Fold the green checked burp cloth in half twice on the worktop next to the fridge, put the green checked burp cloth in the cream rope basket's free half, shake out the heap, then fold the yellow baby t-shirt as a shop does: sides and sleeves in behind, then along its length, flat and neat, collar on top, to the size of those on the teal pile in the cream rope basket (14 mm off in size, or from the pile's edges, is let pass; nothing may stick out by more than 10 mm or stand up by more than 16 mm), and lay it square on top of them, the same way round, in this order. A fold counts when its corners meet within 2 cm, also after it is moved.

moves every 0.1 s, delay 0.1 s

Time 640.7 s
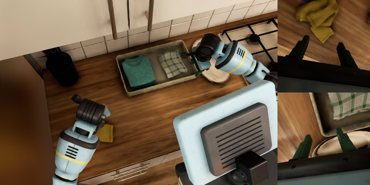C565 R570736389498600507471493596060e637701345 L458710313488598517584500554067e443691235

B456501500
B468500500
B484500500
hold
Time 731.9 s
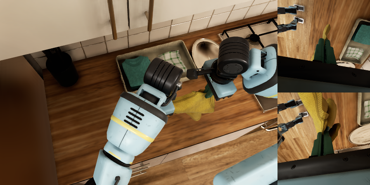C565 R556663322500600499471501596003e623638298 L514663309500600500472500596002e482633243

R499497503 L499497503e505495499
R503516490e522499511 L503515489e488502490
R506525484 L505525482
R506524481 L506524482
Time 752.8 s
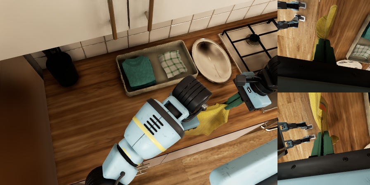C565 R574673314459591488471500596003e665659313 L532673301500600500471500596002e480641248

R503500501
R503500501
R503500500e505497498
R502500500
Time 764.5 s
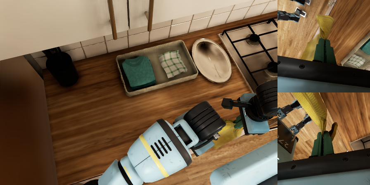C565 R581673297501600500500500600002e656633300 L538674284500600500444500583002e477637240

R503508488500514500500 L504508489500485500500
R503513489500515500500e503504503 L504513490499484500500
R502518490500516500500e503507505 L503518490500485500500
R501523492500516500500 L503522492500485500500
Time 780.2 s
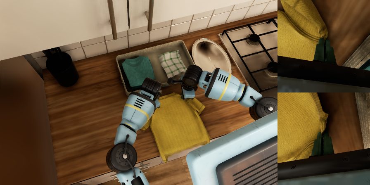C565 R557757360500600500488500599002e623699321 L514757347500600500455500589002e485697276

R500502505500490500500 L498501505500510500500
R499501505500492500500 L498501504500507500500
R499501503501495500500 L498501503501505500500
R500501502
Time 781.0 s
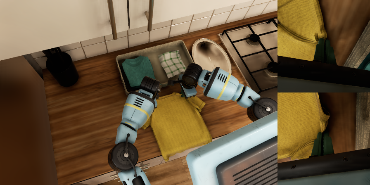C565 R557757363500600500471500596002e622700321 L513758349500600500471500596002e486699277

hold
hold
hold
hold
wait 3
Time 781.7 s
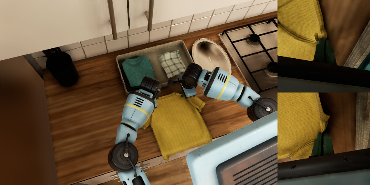C565 R557757363500600500471500596002e622700321 L513758349500600500471500596002e486699277

hold
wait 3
R500500501 L500500501
R500500502 L500499502
R500500503 L501499503
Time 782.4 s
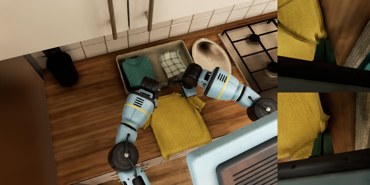C565 R557757363500600500471500596002e622700321 L513758349500600500471500596002e486699277

R501500504 L501499504
R501500503 L501499503
R501500502 L501499503
R500500502
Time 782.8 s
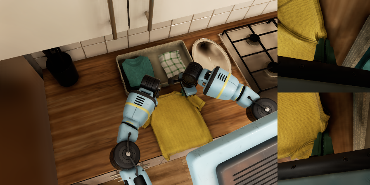C565 R558757364500600500471500596002e621701320 L513757351500600500471500596002e488699278

R500500502 L500500501
hold
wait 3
R500500502501501500510 L499500502500500500510
R500500504501501500518 L498500504500500500518
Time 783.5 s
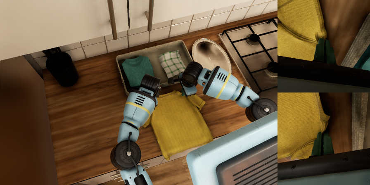C565 R558757365500600500471500596002e621701320 L513757351500600500471500596002e488699278

R499500505 L498501505
R498500505500499500528 L498500506500500500510
R498499505 L498499506
R499499505500500500523 L499499505500500500504
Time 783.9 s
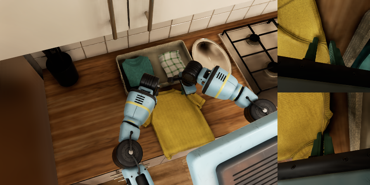C565 R557757367500600500472499596011e619702320 L512757353500600500471500596030e490700279

R499498504 L499499504
R499497503 L499498503
R499494502 L500494502
R499489501 L500489501
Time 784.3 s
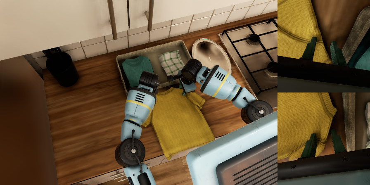C565 R557756369500600500472500596034e616702318 L512756355500600500471500596034e492700280

R500481499 L500481500
R501473497 L501473498
R502465494e502478497 L502464494
R503459491e505474496 L503459490
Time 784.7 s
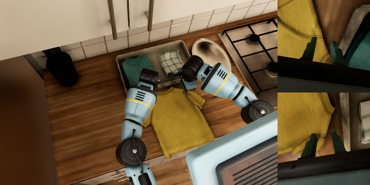C565 R557748368500600501471499596034e615699318 L512748355500600500471500596034e493696280

R504459487e509475498 L504459487
R504467485e512479499 L504466486
R503481490 L503481491
hold
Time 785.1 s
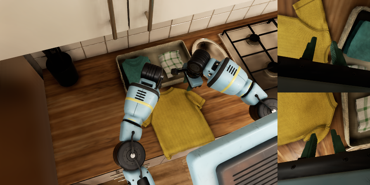C565 R558732363500600501471499596034e619688316 L514732350500600500471500596034e491687276

L500501500
hold
hold
R500499500 B499500499
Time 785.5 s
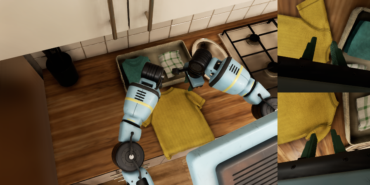C565 R558730362500600501472499596034e620687316 L514730349500600500471500596034e491687276

B495503490
B488507473
L500499499 B480512455
B474516444
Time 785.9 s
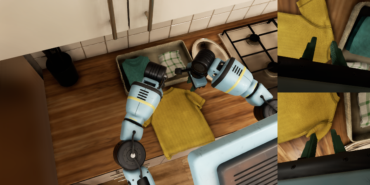C565 R563731361500600500475500597034e623687313 L518731350500600500474500597034e493687277

B472517440
B474516444
B480513455
B488508472
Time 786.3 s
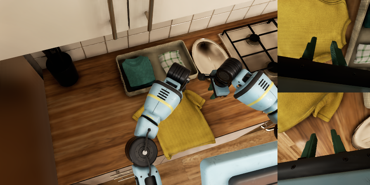C565 R587730350500600501492499600034e637687293 L540730347500600500492500600034e503687281

hold
hold
hold
hold
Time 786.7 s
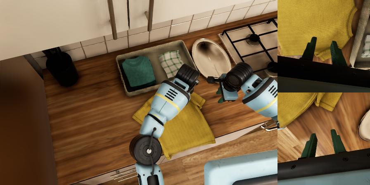C565 R593730347500600501497499600034e640687287 L546730346500600500496500600034e505687282

hold
hold
hold
R498500492503499501500 L496500499500502500500
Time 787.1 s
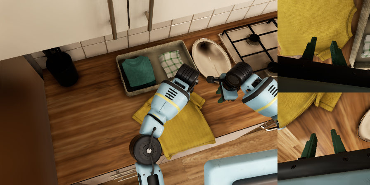C565 R593730348500600501497499600034e640687288 L546730346500600500496500600034e505687282

R495500483507498502503 L491500496500503500500
R493500475509497502500 L487500494500505500500
R491501471510497503500 L485500494500506500500
R489502469512496504500e531485492 L484501495500506500500
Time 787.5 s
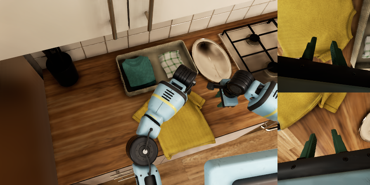C565 R591730341498600510494490599037e651683287 L543730345500600500501500600034e501687280

R488503467513496504503e525485491 L483501494500506500500
R487504466513495504500e519487491 L483501493500507500500
R486505467512495503500e513488492 L483501493500507500500
R485505468512496503500 L483502494500507500500
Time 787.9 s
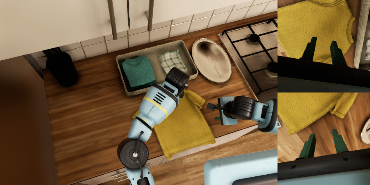C565 R586731327491595529490470595040e663677283 L535731342500600500511500599034e494687278

R484505470513496504503 L484503495500506500500
R484506472513495504500 L484504495499506500500
R483505473513495503500 L484502494500507500500
R482506474513496503500e488497500 L485502494500507500500
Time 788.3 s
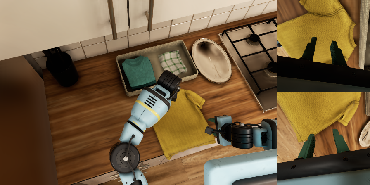C565 R579734314483587546486451586043e664672280 L528732340500600500521500598034e487687275

R481507475513496504503e485504504 L485502495500507500500
R481507476513496504500e482504505 L485503495500507500500
R480507477513496503500 L486503495500507500500
R479509478513496503500 L486505495500507500500
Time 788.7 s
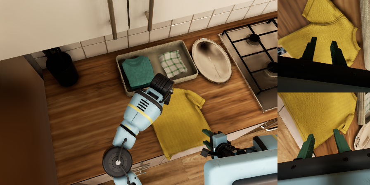C565 R572736304476577560484436575046e658672281 L522732338500600500530500595034e481689272

R479511479512496503500 L486506495500508500500
R478513479512496503500 L486507496500508500500
R478514480513496503500 L487507496500508500500
R485511486509497503500 L491505497500505500500
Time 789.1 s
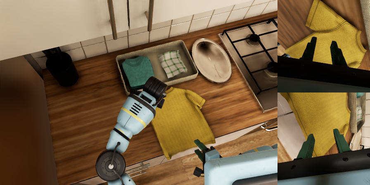C565 R562741293468561573483421559046e642674282 L515735335500600500542500591034e476691269

R494504494e492516506
Re504520510
R500502500501500500503e502519509 L501501500499501500500
R490508493506498501500e483517503 L495505498499504500500
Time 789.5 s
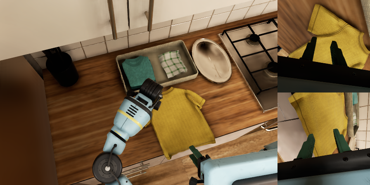C565 R558744289464554576484416552046e636680284 L513736335500600501546499589034e474691268

R481514485509497502500e467518499 L490508496500506500500
R485511488507498501500e477527503 L491506497
R495504496503499500500e499534510
Re511538513
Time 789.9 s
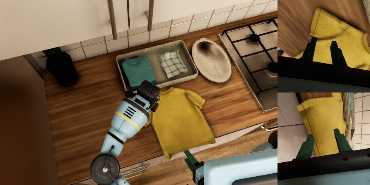C565 R553748285461546580485411544049e627689286 L510739334500600500551500586034e472693267

Re512540511
R500501500e508542507
Re508541505
R500501500e506541502
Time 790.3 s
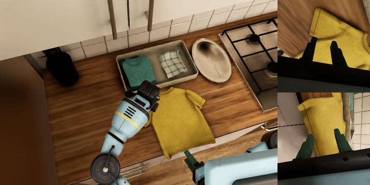C565 R553748285461545580485411543049e631707290 L510739334500600500551500586034e472693267

Re504540499
Re504541497
R499500499e503540495
Re502539493
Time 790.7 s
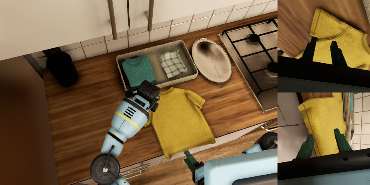C565 R553748285461545580485411543049e634725290 L510739334500600500551500586034e472693267

Re501538490
Re500538488
Re499536486
R499501499500499500500e498535485
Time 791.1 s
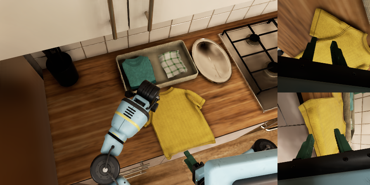C565 R553748285461545580485411543049e634742286 L510739334500600500551500586034e472693267

R499500499e497534483
Re496533480
Re495531478 L500499500
Re494530477
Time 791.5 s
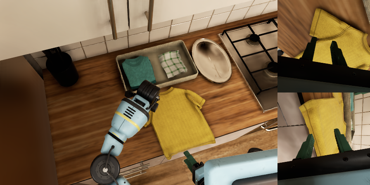C565 R552748285461545580485411543049e633757278 L510739334500600500551500586034e472693267

R499501499e493529475
Re492527473
Re491526471
R500500499e490525470
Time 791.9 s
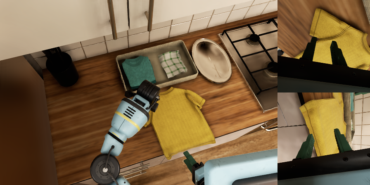C565 R552748285461545580485411543049e630770267 L510739334500600500551500586034e472693267

Re490522468
Re489520467
R495504496503499501500e494517471 L498502499500502500500
R485512490508498502500e504514481 L493507497500505500500
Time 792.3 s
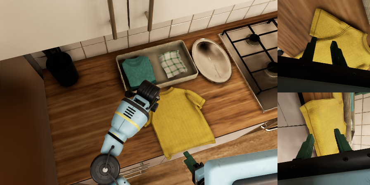C565 R553748285461545580485411543049e626780253 L510739334500600500551500586034e472693267

R478518485511497503500 L489510497500507500500
R477519485511496503500 L489510497500507500500
R481516488509496502500 L492507497500505500500
R487512491506497502500 L495506498500504500500
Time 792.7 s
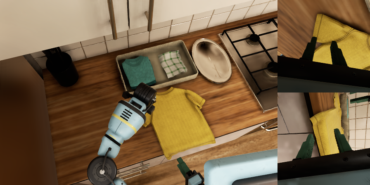C565 R545754280456532584487405530049e628784247 L506742332500600500559500581034e469695265

R492508495504499501500 L497504499
R496504498
hold
L500500500
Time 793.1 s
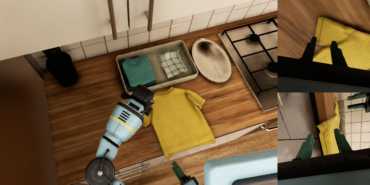C565 R540758277454526585487403523049e629785246 L505744332500600500562500579034e468696264

hold
R500501501500499500503 L499501500
R498502503 L498502500
R496504505500500501504 L498503501
R495506507 L497504501
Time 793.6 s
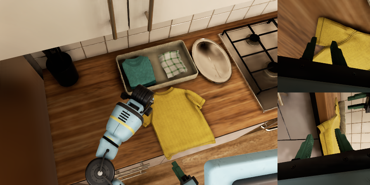C565 R540759277453526585487403523052e630785247 L505744332500600500562500579034e468696264

R495507509500500500504 L497505501
R494505509 L497505501
R494504510 L498505500
R494502510 L499505500
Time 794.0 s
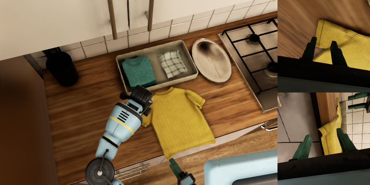C565 R538761281453526585488403523060e630785247 L503746332500600500562500579034e467697264

R494501511 L499505500
R493500513 L500505500
R493500514500500500503 L500506500
R494500512 L500506500
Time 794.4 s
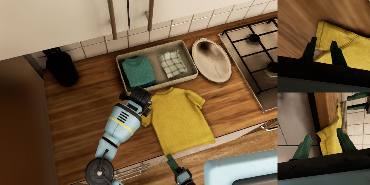C565 R535762286453526585488403523060e629784249 L503748332500600500562500579034e467698264

R495500510 L500506500e500500500
R496498506 L500507500e500500500
R498495502500499500494 L500507500e499501499
R499491499 L500509500
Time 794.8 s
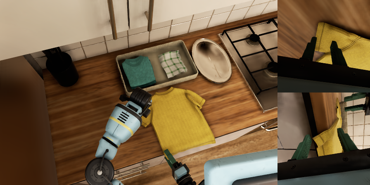C565 R532761291453526585488403523063e627782250 L503751332500600500562500579034e467698264

R500489497500500500492 L500509500
R501490496 L500508500
R501492497500500500492e497497504 L500506500
R501494498 L500505500
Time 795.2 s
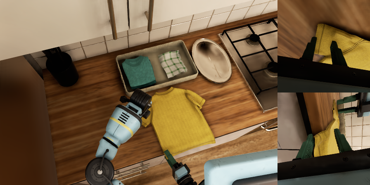C565 R532757289453526584488403523049e626781251 L503755332500600500562500579034e467700264

R501496499500500500493 L500504500
hold
hold
hold
